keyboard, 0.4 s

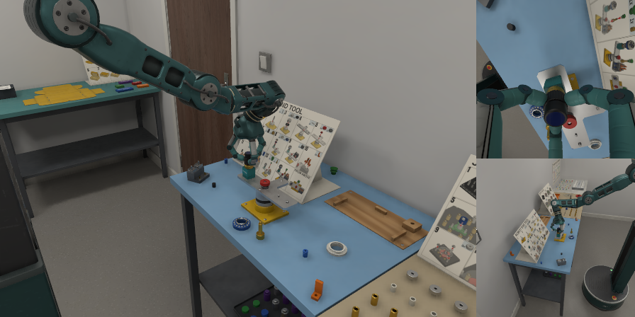R 26 536 1077, 0 100 0, 96 0 -28, 28, tips 0 -22 136, 19 11 136, -19 11 136. Base. Camera 1529, -1 44 90, 100 2 0

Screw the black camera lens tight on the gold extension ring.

> d1 f2 e24 x15 thumb 0 1 0
